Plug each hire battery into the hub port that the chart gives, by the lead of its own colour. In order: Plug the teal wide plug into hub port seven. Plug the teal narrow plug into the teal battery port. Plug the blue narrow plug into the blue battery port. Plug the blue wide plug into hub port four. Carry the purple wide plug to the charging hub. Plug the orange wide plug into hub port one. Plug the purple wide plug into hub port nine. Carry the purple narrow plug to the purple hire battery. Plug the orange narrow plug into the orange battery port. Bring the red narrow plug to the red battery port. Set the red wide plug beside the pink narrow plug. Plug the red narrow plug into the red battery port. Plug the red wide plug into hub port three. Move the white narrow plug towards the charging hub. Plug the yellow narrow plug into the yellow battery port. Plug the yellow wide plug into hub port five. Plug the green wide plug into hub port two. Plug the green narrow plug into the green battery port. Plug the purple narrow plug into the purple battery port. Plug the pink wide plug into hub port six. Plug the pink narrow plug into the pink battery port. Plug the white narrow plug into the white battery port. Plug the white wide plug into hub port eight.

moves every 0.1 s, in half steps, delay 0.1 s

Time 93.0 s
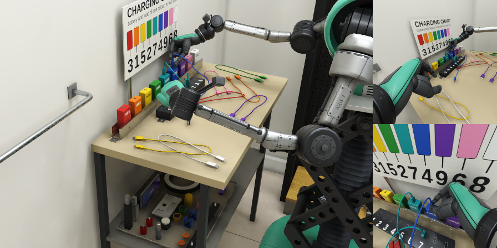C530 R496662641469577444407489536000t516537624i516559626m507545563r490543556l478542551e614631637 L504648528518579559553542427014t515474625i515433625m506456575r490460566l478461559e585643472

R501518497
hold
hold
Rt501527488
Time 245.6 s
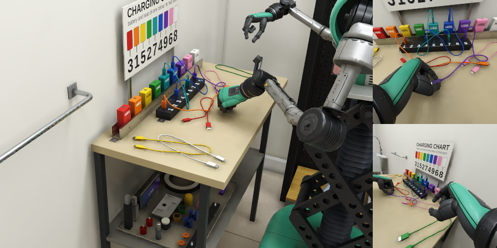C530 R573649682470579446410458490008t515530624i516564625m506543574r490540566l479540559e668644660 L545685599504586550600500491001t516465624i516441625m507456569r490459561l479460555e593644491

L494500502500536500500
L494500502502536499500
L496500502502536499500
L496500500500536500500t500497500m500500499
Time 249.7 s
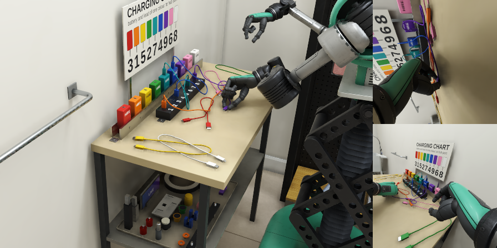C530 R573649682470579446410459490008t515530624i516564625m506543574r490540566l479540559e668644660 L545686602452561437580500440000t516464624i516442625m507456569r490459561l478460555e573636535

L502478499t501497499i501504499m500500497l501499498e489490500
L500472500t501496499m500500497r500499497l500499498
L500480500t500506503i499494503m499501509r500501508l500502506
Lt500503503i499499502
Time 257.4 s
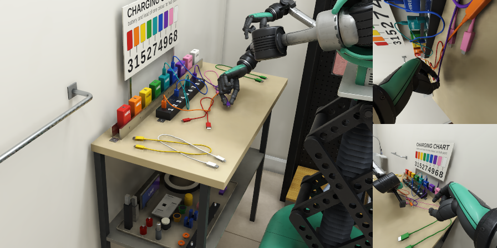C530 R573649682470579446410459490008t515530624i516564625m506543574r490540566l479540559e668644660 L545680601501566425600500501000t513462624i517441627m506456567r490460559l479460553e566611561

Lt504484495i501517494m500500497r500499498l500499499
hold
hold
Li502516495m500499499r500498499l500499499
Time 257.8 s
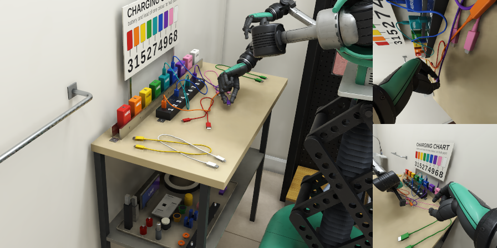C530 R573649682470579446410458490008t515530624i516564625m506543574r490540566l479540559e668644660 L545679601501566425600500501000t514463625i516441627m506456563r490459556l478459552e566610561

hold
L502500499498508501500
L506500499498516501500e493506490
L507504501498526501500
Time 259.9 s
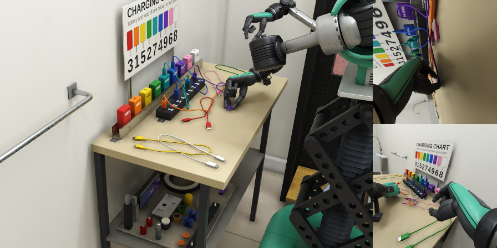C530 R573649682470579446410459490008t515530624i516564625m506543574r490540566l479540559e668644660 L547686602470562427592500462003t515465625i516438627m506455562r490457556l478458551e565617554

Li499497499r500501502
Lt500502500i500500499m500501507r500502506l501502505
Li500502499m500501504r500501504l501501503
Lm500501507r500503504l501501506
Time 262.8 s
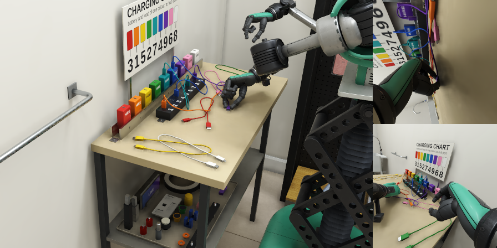C530 R573649682470579446410458490008t515530624i516564625m506543574r490540566l479540559e668644660 L547686603469562427593501462000t515463623i516440626m507456571r491460563l479461557e567620553

L501484497m500500497l500500498
L500478500t504480492i504522490m500500497r500500497l500500498
L500474500t504487496i502514495m500500497l500499498
L500472500t504490497i502510497m500500497r499500497l500499498
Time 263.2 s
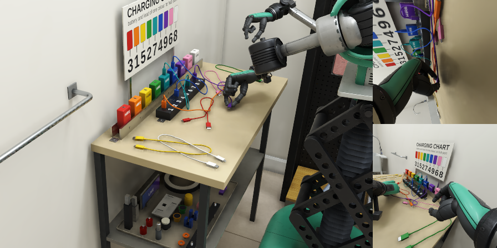C530 R573649682470579446410458490008t515530624i516564625m506543574r490540566l479540559e668644660 L547683602470562428592500462000t513465624i516443625m507456567r491460560l479460554e565619552

L500480500m500500497r499499498l500499498
Lm500500497l500499498
Lt501489497i501511496m500499498r500499499
hold
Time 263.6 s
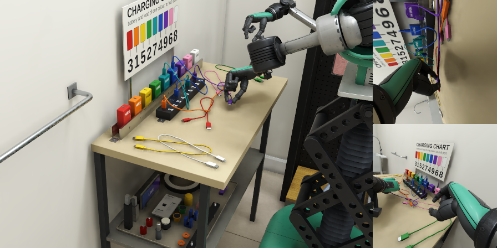C530 R573649682470579446410458490008t515530624i516564625m506543574r490540566l479540559e668644660 L547679602470562427592500462001t515465624i516442626m507456564r490459557l478459552e564617551

Lm500499499r500499499
hold
hold
L499484498502500499500t503488496r500498499e487480501
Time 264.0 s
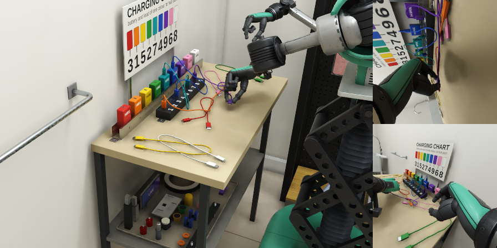C530 R573649682470579446410459490008t515530624i516564625m506543574r490540566l479540559e668644660 L547679602470562427592500462002t514466624i516443625m507455563r490458557l478458551e564617552

L502468499506500498500e476462500
L503450501514500496500t503487496i502511496e469454489
L506444504521500493500t502489496i502510496e469458479
L512448508528500490500t502487496i502512496e474470470
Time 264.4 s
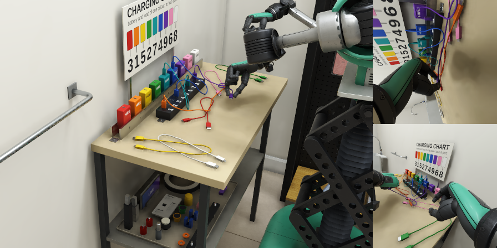C530 R573649682470579446410459490008t515530624i516564625m506543574r490540566l479540559e668644660 L548672603471568432592501462002t515466624i516442625m507455563r490457556l478458551e560611551

L518460512533498490500t502485495i502514495
L520468515536498488500t502487496i502512496l500500499
L518472516536500488500t502489496i502510496
L512472519536500488500
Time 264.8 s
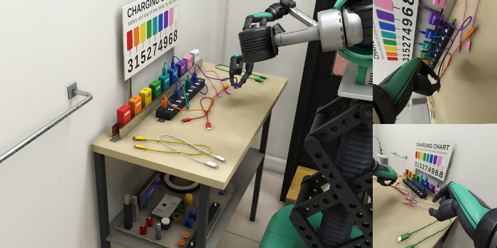C530 R573649682470579446410458490008t515530624i516564625m506543574r490540566l479540559e668644660 L552664606477584451593503462002t515465624i516442625m507455562r490457556l478458551e555607544

L503472523536500488500
L485474531536500488500
L470474537536502488500e487492466
L461474541536502488500t502488496i501512496e489490465
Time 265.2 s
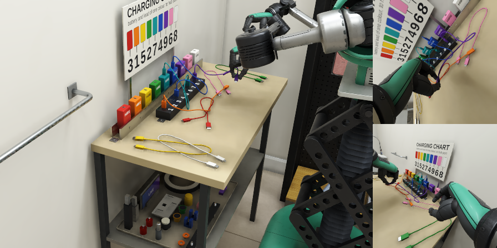C530 R573649682470579446410458490008t515530624i516564625m506543574r490540566l479540559e668644660 L552660612484595472593505463002t515465624i517442625m507455562r490457556l478458550e553607536

L456474543539502490500e492496466
L450476546539502490500e495500469
L447478545536502488500t502485495i502514495e497502473
L438476549535502489500t502482494i503517494e498502481
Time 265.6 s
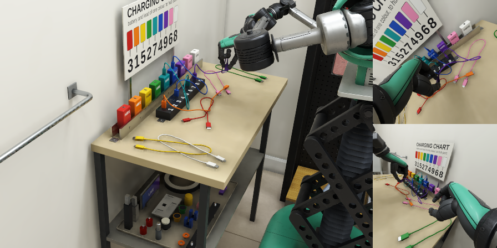C530 R573649682470579446410459490008t515530624i516564625m506543574r490540566l479540559e668644660 L542654624492600502593508463002t515465624i516442625m507455562r490457556l478458550e551606529

L428480551534502492500t503480492i504519492e500504491
L417482556532502493500t504477491i504522490e501504502
L412482558531502491500t504475490i503524489e503502512
L410482559531502491500t506476490i501524488e503502523
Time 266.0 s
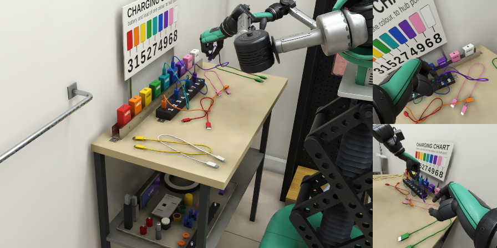C530 R573649682470579446410459490008t515530624i516564625m506543574r490540566l479540559e668644660 L526649636499597525593510464000t513464623i519443625m507455562r490457556l478458550e551606528

L410484559530502494500e505500531
L413488555530502494500t508475489i504523489e508502538
L420492552528502494500e510500544
L441508539524502494500
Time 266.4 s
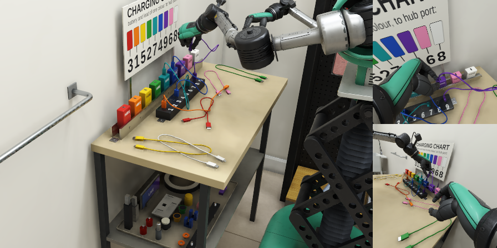C530 R573649682470579446410459490008t515530624i516564625m506543574r490540566l479540559e668644660 L508646648506589545593512465001t513465623i516443625m507455562r490457556l478458550e552606534

L461526526518502496500
L479544511513500499500
L493548503506500499500
L500542500504500498500t506478491i503520491
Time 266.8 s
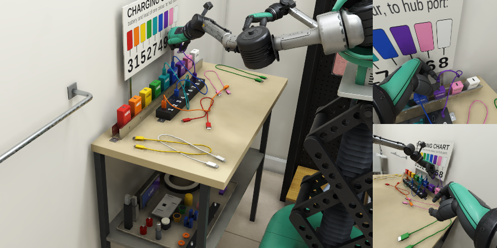C530 R573649682470579446410459490008t515530624i516564625m506543574r490540566l479540559e668644660 L500651653509583555593513465001t514465623i516443625m507455562r490457556l478458550e554608541

L502528499t506486495i502512495
Lt505490497i498510497
L500504500t506490497i496511496
Lt501489497
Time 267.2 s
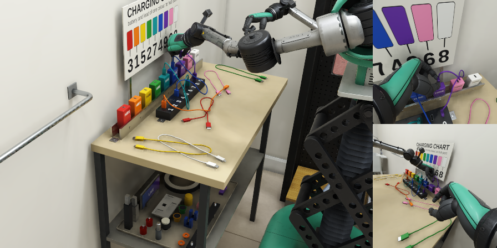C530 R573649682470579446410459490008t515530624i516564625m506543574r490540566l479540559e668644660 L500656653509582556593513465001t516465624i516442626m507455562r490457556l478458550e556611541

hold
hold
hold
hold
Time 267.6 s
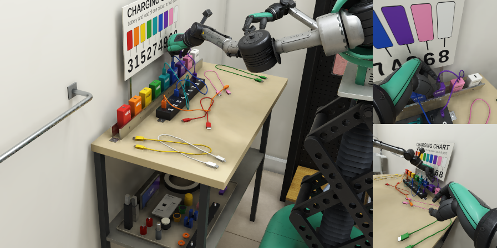C530 R573649682470579446410459490008t515530624i516564625m506543574r490540566l479540559e668644660 L500656653509582556593513465002t515465624i516442625m507455562r490457556l478458550e556611542

hold
L501502497510506502500
L501508497517514504500
L500510496518516505500t502487496i503514495
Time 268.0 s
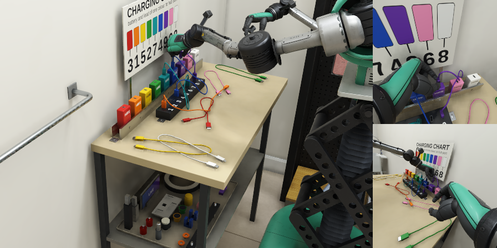C530 R573649682470579446410458490008t515530624i516564625m506543574r490540566l479540559e668644660 L501657653510580559592516463002t514465624i516442625m507455562r490457556l478458550e556612541

L498510496518516505500t502484495i503517494
Lt502486496i502515495
Lt503483495i502516494
L502500499502500499500t502485495i502514494
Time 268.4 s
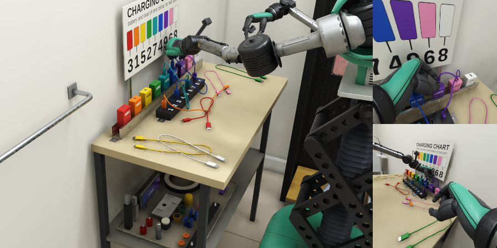C530 R573649682470579446410459490008t515530624i516564625m506543574r490540566l479540559e668644660 L500658653513575565587522457002t514466624i516443625m507455562r490457556l478458550e556613538

Lt502486496i502513496
hold
hold
Lt503486496
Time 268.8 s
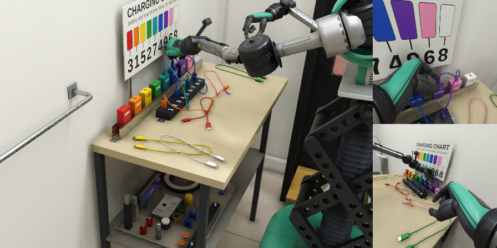C530 R573649682470579446410458490008t515530624i516564625m506543574r490540566l479540559e668644660 L500658653513574566588522457002t513466624i516443626m507455562r490457556l478458550e556613538

L500500500
hold
L500502500499492492500
L500504500496484486500i503514495
L500504500495480483500
L500504500497480484500t504483494i503517493
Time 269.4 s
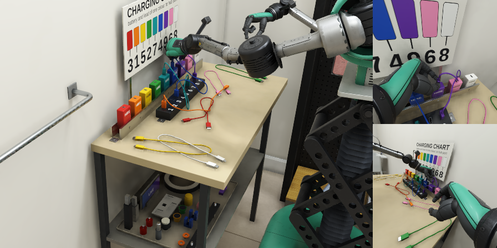C530 R573649682470579446410459490008t515530624i516564625m506543574r490540566l479540559e668644660 L500658653513575565591517462002t513466625i516443626m507455562r490457556l478458550e557614539

L500508500498486490500t503480493i502520492
L502512499500496496500t504477492i502522491
L499514498501502497500t504475490i504524489
L498516496502506499500t506472489i505527487
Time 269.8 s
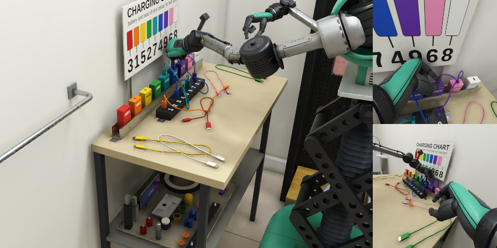C530 R573649682470579446410458490008t515530624i516564625m506543574r490540566l479540559e668644660 L500659653513575565595510470001t512465624i516444626m507455562r490457556l478458550e558615540

L497516499t507472488i503528486
L499518503502504499500
L501518502501504497500t508471488
L501518497501504497500
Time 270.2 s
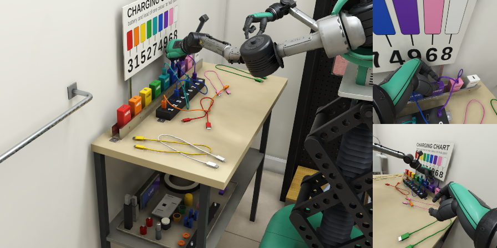C530 R573649682470579446410458490008t515530624i516564625m506543574r490540566l479540559e668644660 L500660654515575564594510466000t510465624i517445626m507455562r490457556l479459550e558614541

hold
L499518498
Lt507478490i504519489
hold
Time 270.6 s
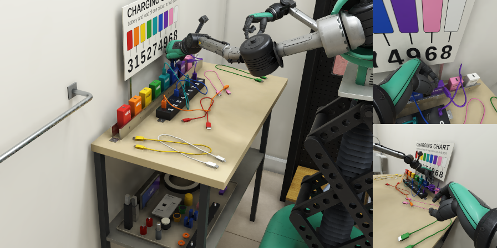C530 R573649682470579446410458490008t515530624i516564625m506543574r490540566l479540559e668644660 L500661653516576564593510464000t511458622i518452623m507455562r490457556l479459550e557614542

L501510497i504519490
hold
hold
hold
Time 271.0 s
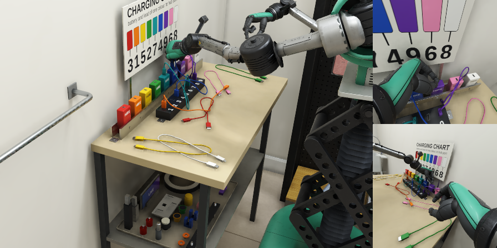C530 R573649682470579446410458490008t515530624i516564625m506543574r490540566l479540559e668644660 L500661654516576563593510464000t510458622i517452623m507455562r490457556l479459550e557614542

hold
hold
hold
hold
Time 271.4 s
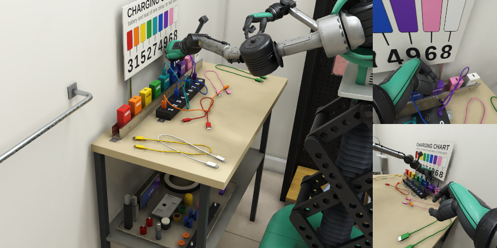C530 R573649682470579446410458490008t515530624i516564625m506543574r490540566l479540559e668644660 L500661654516576563593510464000t510458622i517452623m507455562r490457556l479459550e557614542

hold
L501506497
L501500497
L501488497504492498500
